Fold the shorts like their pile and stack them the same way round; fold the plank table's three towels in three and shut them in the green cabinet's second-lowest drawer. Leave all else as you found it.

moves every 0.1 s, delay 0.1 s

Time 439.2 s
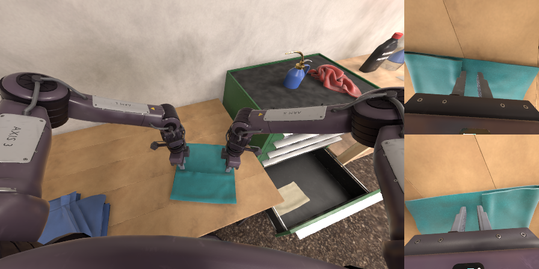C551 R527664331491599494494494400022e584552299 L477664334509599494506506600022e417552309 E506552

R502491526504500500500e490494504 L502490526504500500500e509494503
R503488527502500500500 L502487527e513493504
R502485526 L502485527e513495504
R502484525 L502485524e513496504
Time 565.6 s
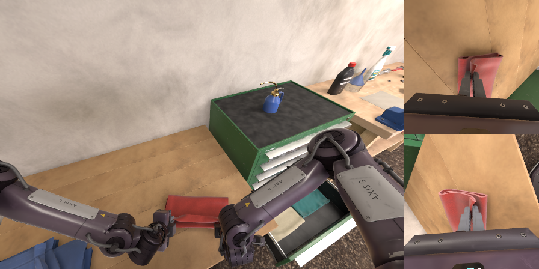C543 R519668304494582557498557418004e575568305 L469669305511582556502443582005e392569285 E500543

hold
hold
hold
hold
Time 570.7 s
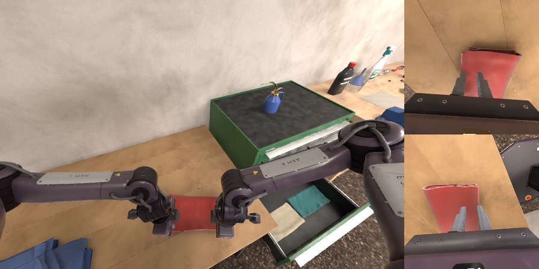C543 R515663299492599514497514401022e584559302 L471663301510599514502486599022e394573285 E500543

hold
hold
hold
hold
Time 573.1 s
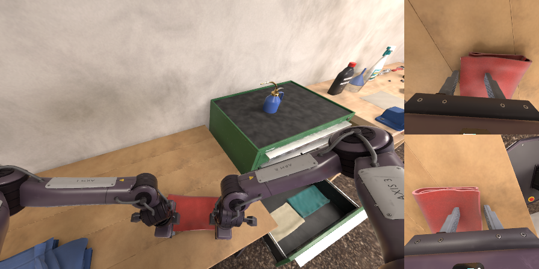C543 R515671300492599515497515401050e583564303 L471672301510599513502486599054e395576285 E500543

L500501499
R501501499 L500501499
L501501499
hold
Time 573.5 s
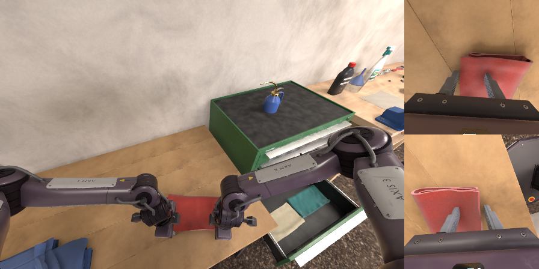C543 R515672300492599515497515401050e582564303 L471672301510599513502486599054e395576285 E500543

R500500500
hold
R500500499
hold
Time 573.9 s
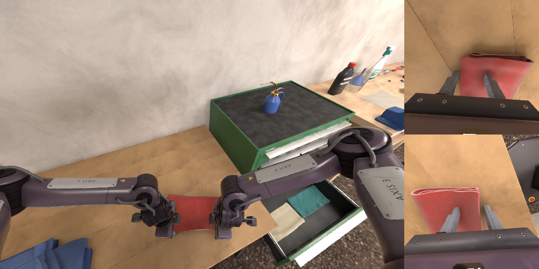C543 R515672301492599515497515401050e582564303 L471672301510599514502486599054e395577285 E500543

hold
R500499499500499500497 L500500499501500500497
L500501499
hold
R500500499500500500497 L501501500
L501501500
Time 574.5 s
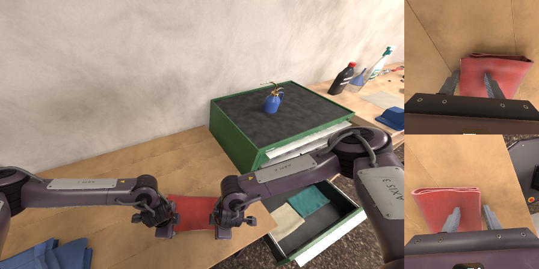C543 R515672301492599515498515401047e582564303 L471673301510598514502485599054e395577285 E500543

R501500499500500500497 L500501499499500500497
L500501499
R500500499500500500497 L500501499500500500497
R500501499 L501502499
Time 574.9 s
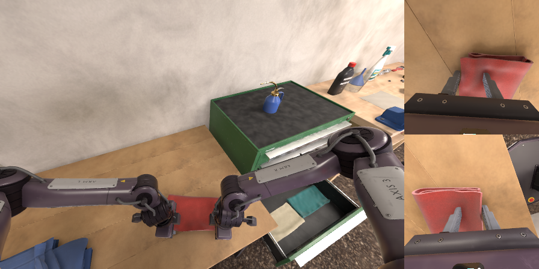C543 R515672301492599515498515401042e582564303 L471673302510599514502486599048e395577285 E500543

R500502499500500500497 L500502498500500500497
R500502499
R500502500500500500497 L500502498499500500497
R500502500
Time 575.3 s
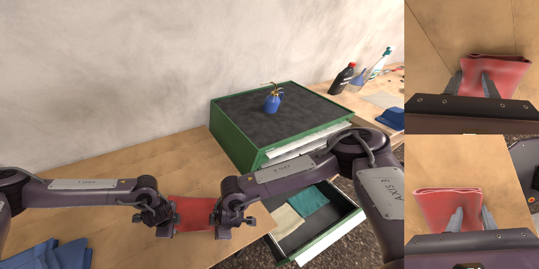C543 R514673301492599515498515401037e582565303 L471673302510598515502485599042e395577285 E500543

R500502499500500501497 L500502498499500500497
hold
R501501499499500500497 L500503498499500500497
hold
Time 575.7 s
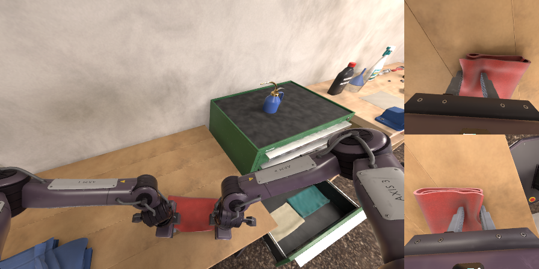C543 R514673301492598515498515401031e583565303 L471673302510598515502485599037e395577285 E500543

R501502498499500500497 L500502497499500500497
hold
R501502498500500500497 L500503497499500501497
hold
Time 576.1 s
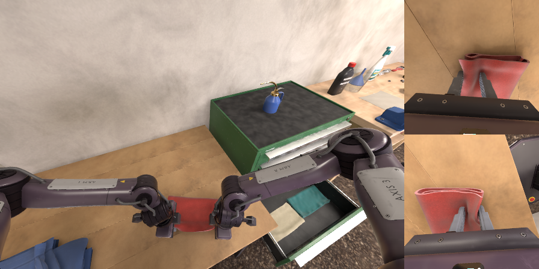C543 R514673301492599515498515401027e583565303 L472673302511598515502485599033e395577285 E500543

R501503498499500500497 L500503497499501500497
hold
R501502498499500499497 L499502496498500500497
hold
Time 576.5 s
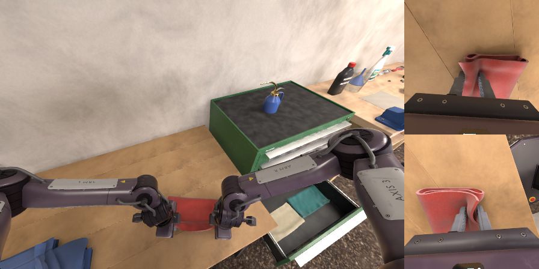C543 R514673301491598515498515401022e583565303 L472673302510598515502484599028e395577285 E500543

R501502498499501500497 L500503497499500500497
hold
R501503497499500500497 L500503497499500500497
hold
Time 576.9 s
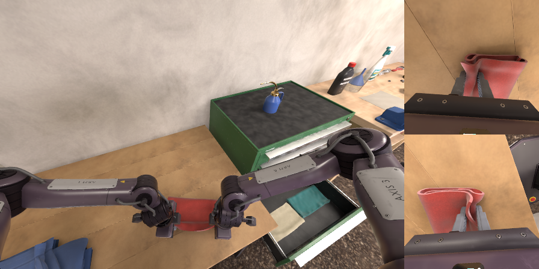C543 R514673301492599515497515401018e583565303 L472673302511598515502485599024e395577285 E500543

R501502498 L499504497499501501497
hold
R501503498 L499503497498500500497
hold
